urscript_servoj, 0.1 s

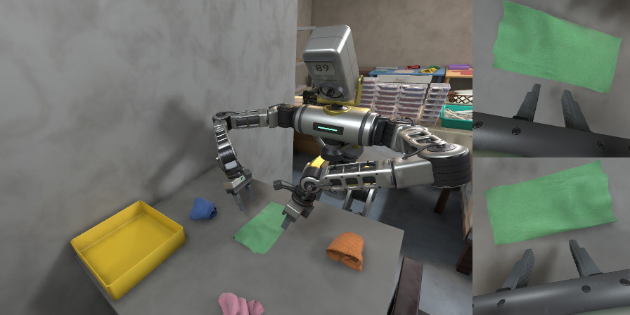R joints 86 56 -95 108 101 -67 -46, 417 -164 64, -3 37 -93, 100 8 0, 58. L joints 101 29 -112 107 99 -52 -12, 411 16 66, 3 -35 -94, -100 -8 0, 35. Torso joints 332. Base. Camera 943 330 637, -63 -63 -45, -68 73 -8
servoj([1.5077, 0.9719, -1.6515, 1.8859, 1.7692, -1.1751, -0.7992]) # right
rq_move(121) # right
servoj([1.7651, 0.4979, -1.9500, 1.8619, 1.7309, -0.9007, -0.2113]) # left
rq_move(173) # left
set_torso([0.332])
set_base([0.000, 0.000, 0.0000])

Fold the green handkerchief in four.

servoj([1.5073, 0.9698, -1.6508, 1.8864, 1.7682, -1.1745, -0.7966]) # right
servoj([1.7647, 0.4965, -1.9490, 1.8590, 1.7357, -0.9052, -0.2146]) # left
